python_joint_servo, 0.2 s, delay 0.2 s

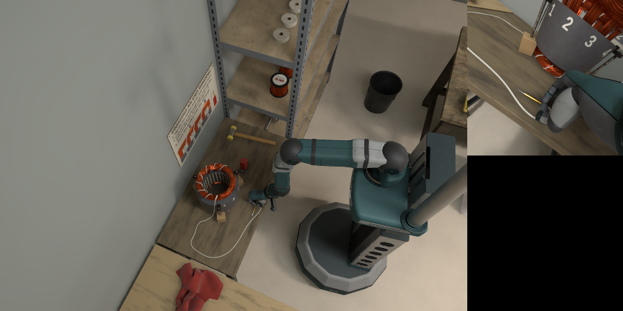R joints -6 89 94 -41 17, 537 72 761, 2 17 -98, 99 -13 0, 0, tips 18 35 106, 19 51 108, 6 43 67. Torso joints 867. Base. Camera 376 694 2517, 17 -44 -88, -97 -25 -6
arm.servo_j([-0.101, 1.549, 1.641, -0.711, 0.288])
arm.gripper.move(0.000)
arm.move_thumb(0.018, 0.035, 0.106)
arm.move_index(0.019, 0.051, 0.108)
arm.move_middle(0.006, 0.043, 0.067)
torso.move(0.867)
base.move(0.000, 0.000, 0.000)

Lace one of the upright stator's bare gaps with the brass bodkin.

arm.servo_j([-0.101, 1.450, 1.745, -0.716, 0.289])
arm.move_thumb(0.018, 0.035, 0.105)
arm.move_index(0.020, 0.048, 0.106)
arm.move_middle(0.006, 0.044, 0.067)
